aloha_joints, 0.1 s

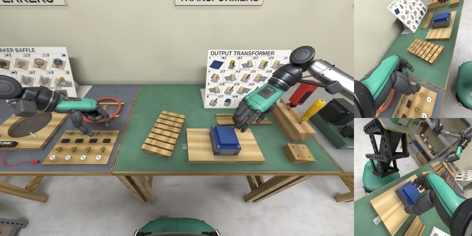R joints 66 62 -56 93 115 -98 -83, 419 -261 165, -4 0 -100, -45 90 1, 67, tips 15 9 124, 21 90 126, 4 90 125, -12 88 122, -27 89 109. L joints 9 57 8 121 85 -83 -14, 402 264 165, -12 -12 -99, -71 70 1, 26, tips 15 -18 125, 15 -75 126, 6 -43 74, -10 -40 66, -22 -39 60. Torso joints 281. Base. Head 0 42. Camera 121 0 516, 68 0 -73, 0 -100 0
[0.151, 0.991, 0.131, 2.104, 1.483, -1.448, -0.252, 0.27, 0.015, -0.018, 0.125, 0.015, -0.075, 0.126, 0.006, -0.043, 0.074, -0.010, -0.040, 0.066, -0.022, -0.039, 0.060, 1.145, 1.077, -0.977, 1.627, 2.010, -1.716, -1.457, 0.69, 0.015, 0.009, 0.124, 0.021, 0.090, 0.126, 0.004, 0.090, 0.125, -0.012, 0.088, 0.122, -0.027, 0.089, 0.109, 0.281, 0.000, 0.000, 0.000, -0.003, 0.733]

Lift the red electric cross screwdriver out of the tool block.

[0.151, 0.991, 0.131, 2.104, 1.483, -1.448, -0.252, 0.27, 0.015, -0.018, 0.125, 0.015, -0.075, 0.126, 0.006, -0.043, 0.074, -0.010, -0.040, 0.066, -0.021, -0.039, 0.060, 1.177, 1.095, -0.953, 1.580, 1.999, -1.695, -1.350, 0.64, 0.015, 0.012, 0.124, 0.021, 0.087, 0.125, 0.004, 0.089, 0.125, -0.012, 0.086, 0.122, -0.027, 0.088, 0.109, 0.281, 0.000, 0.000, 0.000, -0.003, 0.733]
